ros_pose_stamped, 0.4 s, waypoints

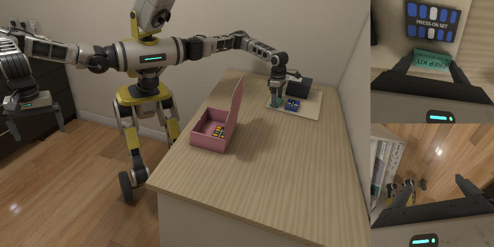R 376 -444 153, 0 0 -100, 0 -100 0, 110. L 304 571 24, 14 9 -99, 53 -85 0, 88. Base. Camera 1097 -290 600, -75 34 -56, 40 92 2
right_pose: {position: {x: 0.3755, y: -0.4444, z: 0.1534}, orientation: {x: 1.000, y: 0.000, z: 0.000, w: 0.000}}
right_gripper: {position: 0.1100}
left_pose: {position: {x: 0.3041, y: 0.5711, z: 0.0236}, orientation: {x: -0.957, y: -0.276, z: -0.082, w: 0.024}}
left_gripper: {position: 0.0876}
base: {forward: 0.0000, left: 0.0000, turn_left: 0.000}

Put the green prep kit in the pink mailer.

right_pose: {position: {x: 0.3757, y: -0.4446, z: 0.1531}, orientation: {x: 1.000, y: 0.000, z: 0.000, w: 0.000}}
left_pose: {position: {x: 0.3002, y: 0.5682, z: 0.0472}, orientation: {x: -0.957, y: -0.278, z: -0.083, w: 0.024}}
left_gripper: {position: 0.0769}
base: {forward: 0.0006, left: 0.0002, turn_left: -0.001}
